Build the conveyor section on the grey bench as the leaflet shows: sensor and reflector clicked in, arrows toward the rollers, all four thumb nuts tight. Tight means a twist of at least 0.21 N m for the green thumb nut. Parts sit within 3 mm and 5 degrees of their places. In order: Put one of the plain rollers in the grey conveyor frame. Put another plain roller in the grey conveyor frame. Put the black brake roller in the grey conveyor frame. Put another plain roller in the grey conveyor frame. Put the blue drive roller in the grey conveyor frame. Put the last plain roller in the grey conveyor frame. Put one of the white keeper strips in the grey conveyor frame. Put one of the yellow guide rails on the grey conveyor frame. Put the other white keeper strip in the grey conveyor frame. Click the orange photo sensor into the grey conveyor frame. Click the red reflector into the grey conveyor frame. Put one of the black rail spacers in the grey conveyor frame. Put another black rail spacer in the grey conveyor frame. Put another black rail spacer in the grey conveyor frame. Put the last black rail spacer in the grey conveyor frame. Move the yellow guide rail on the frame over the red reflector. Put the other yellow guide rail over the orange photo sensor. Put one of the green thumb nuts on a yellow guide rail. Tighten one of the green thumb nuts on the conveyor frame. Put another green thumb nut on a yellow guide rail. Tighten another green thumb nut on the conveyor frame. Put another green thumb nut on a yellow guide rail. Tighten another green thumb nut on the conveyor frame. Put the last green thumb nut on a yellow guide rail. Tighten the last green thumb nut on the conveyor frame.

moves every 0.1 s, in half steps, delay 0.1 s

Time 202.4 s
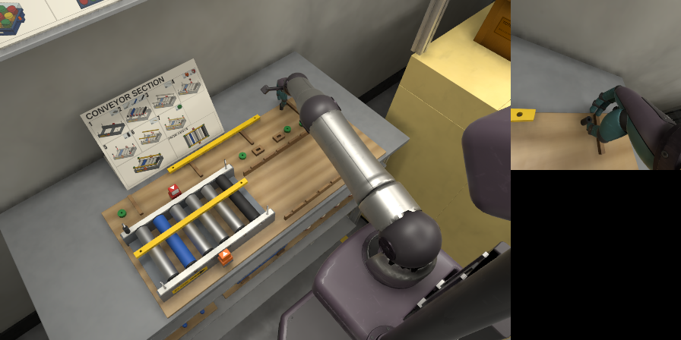C556 R523767510499600506484494599021t515529624i524565625m506565625r490540566l479539559e538671404

R503524497
R503534497
R501534498
R501522498
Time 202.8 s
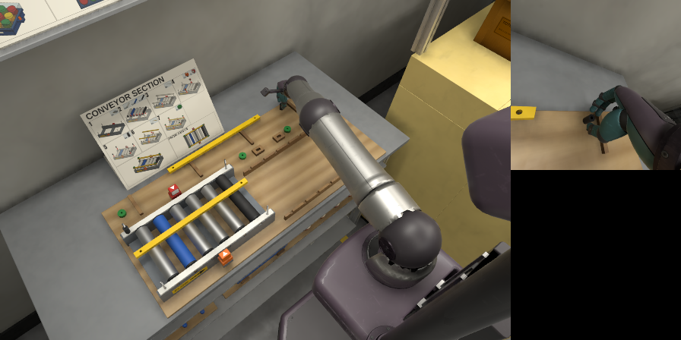C556 R523770510499600506485494599021t515529624i524565625m506565625r490540566l479539559e538674404

hold
hold
Rt500505500i500496500m500495500
hold
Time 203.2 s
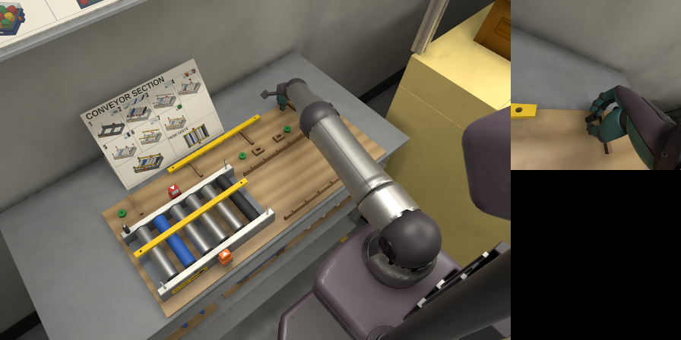C556 R523773510499600506485494599021t515529624i524565625m506565625r490540566l479539559e539677404

Ri500495500m500495500
Rt500504500i500495500m500495500
Rt500504500i500495500
Rt500501500i500499500m500499500
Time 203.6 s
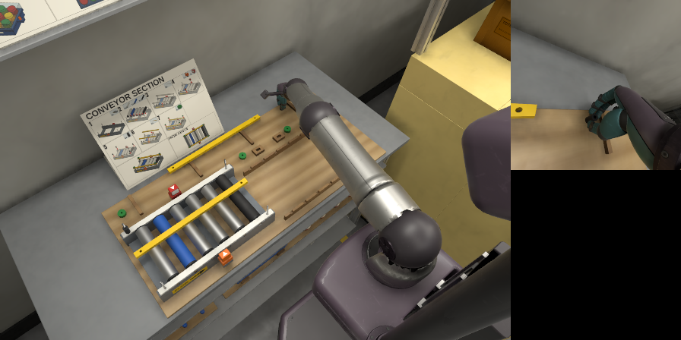C556 R523773510499600506485494599010t515534625i524559626m506558626r490540566l479539559e539677404

Rt500506498i499498499m500498498r500500499
R502500496t501511496i499496498m500495497r500500497l500500497
Rt501514495i499494498m499494497
Rt501512496i499494498r500500497l501500497
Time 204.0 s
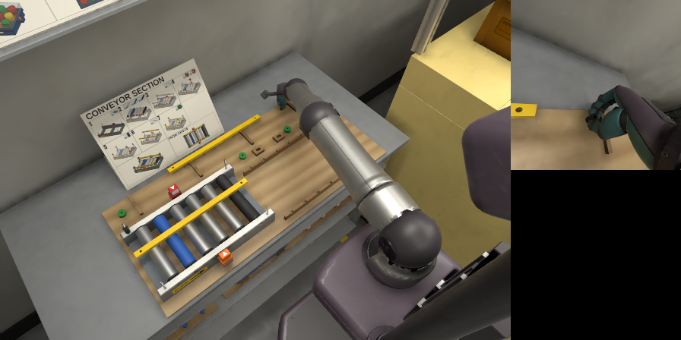C556 R523773510499600506485494599007t516536624i524559625m507558625r490540564l479539558e539677404

Rt501512496i498493498m499493497r500500497l501501498
Rl501501498
Rr500500497l500500498
Rl500500498
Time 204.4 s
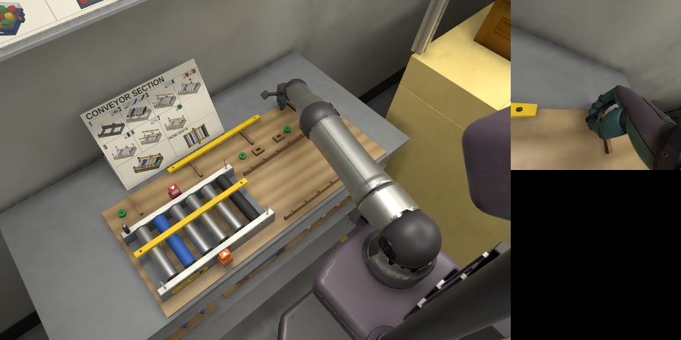C556 R523773510499600506485494599006t516536624i523558625m505557625r490540561l479540555e539677404

Rt500512496r500501497l500500498
R501494498
R501478498i499493497r500501498l500501498
R500460496500498500500
R491440481500492500500
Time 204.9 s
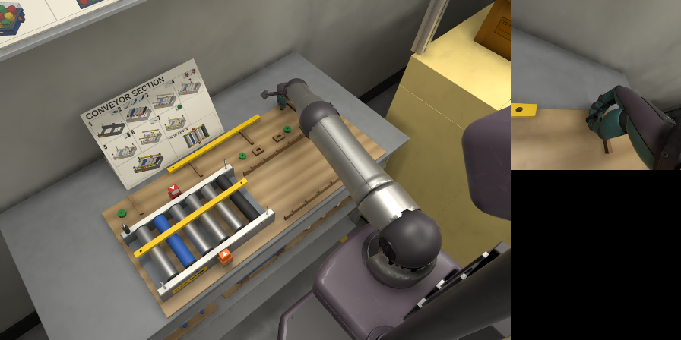C556 R523772510499600506485494599006t515536624i523558625m505557625r490541558l479540552e539676404

R479432460500482500500r500501499l500501499
R463430432500472500500
R448432408500466500500
R436438389500464500500t500512496r500502499
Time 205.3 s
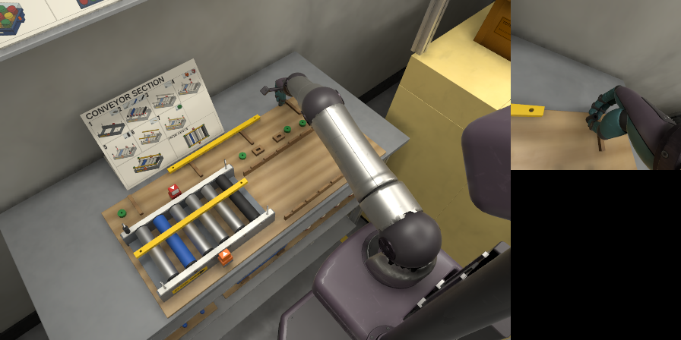C556 R521763505498600506478494597006t515536624i523558625m505557625r490541556l478542551e539662403

R429442382498464499500
R424446377498466499500
R424450377498470499500
R425454375499474502500
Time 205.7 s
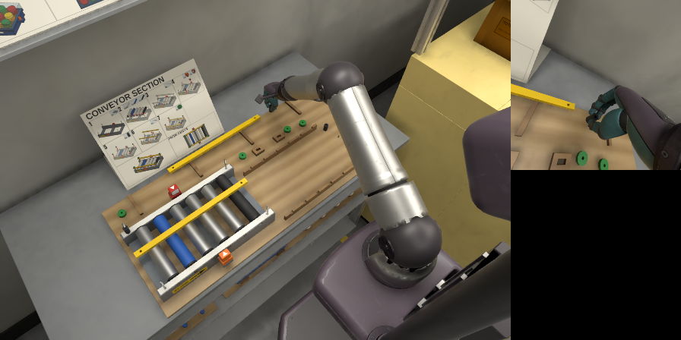C556 R510753488498600506460494591006t515536624i523558625m505557625r490543556l478542551e546642400

R428458374499476502500
R430460375499476502500
R429460377498476499500
R427462376498476499500
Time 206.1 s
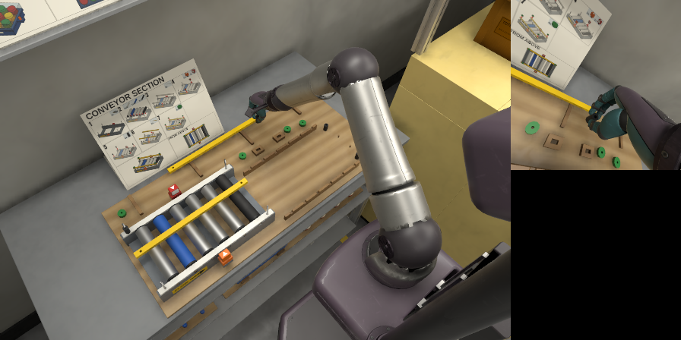C556 R498746468497600506448493585006t515536624i523558625m505557625r490543556l478542551e549630395

R427462376498476499500
R428464374500474500500
R430466375500472500500
R431472381500468500500
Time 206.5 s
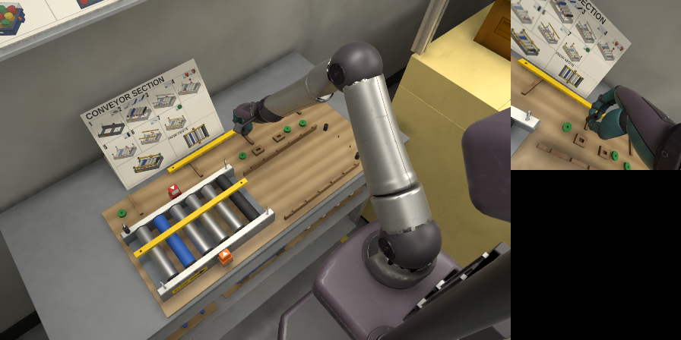C556 R486741449496600505437494577006t515536624i523558625m505557625r490543556l478542551e547621388

R436476389500464500500
R450488413498468499500
R465498438498474499500
R480508462
